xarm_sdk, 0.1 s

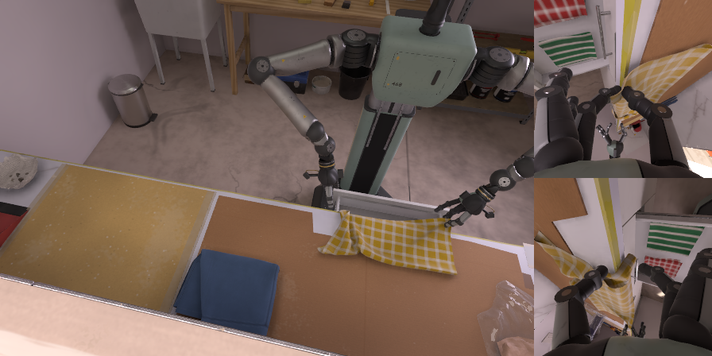R 459 -203 876, 42 28 -86, -90 -1 -44, 45, tips 0 -32 145, 23 101 131, 0 31 147, -23 101 130. L 458 238 884, 41 -49 -77, 89 2 46, 0, tips 0 7 145, 23 -77 145, 0 -9 148, -23 -77 146. Base. Camera 1230 -285 1979, -59 -14 -79, -23 97 1
right.set_servo_cartesian([459.1, -203.1, 876.2, -153.2, 14.5, -82.1])
right.set_gripper_position(300)
right.move_thumb(0.0, -31.7, 145.0)
right.move_index(23.0, 100.6, 131.0)
right.move_middle(0.0, 30.6, 146.5)
right.move_ring(-23.0, 101.2, 130.5)
left.set_servo_cartesian([458.3, 237.6, 883.5, 148.8, 26.4, 76.0])
left.set_gripper_position(0)
left.move_thumb(0.0, 6.8, 145.1)
left.move_index(23.0, -77.1, 145.5)
left.move_middle(0.0, -8.6, 148.2)
left.move_ring(-23.0, -77.3, 145.6)
base.move(0.0, 0.0, 0.0)

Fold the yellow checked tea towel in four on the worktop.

right.set_servo_cartesian([456.8, -206.6, 876.6, -152.4, 13.8, -80.4])
right.set_gripper_position(297)
right.move_thumb(0.0, -32.0, 144.9)
right.move_index(23.0, 102.7, 129.1)
right.move_middle(0.0, 31.1, 146.5)
right.move_ring(-23.0, 102.9, 129.6)
left.set_servo_cartesian([458.1, 237.5, 883.7, 148.8, 26.4, 76.1])
left.move_thumb(0.0, -5.5, 139.6)
left.move_index(23.0, -76.8, 145.7)
left.move_middle(0.0, 12.8, 137.7)
left.move_ring(-23.0, -77.2, 145.7)
base.move(0.1, 0.0, 0.0)
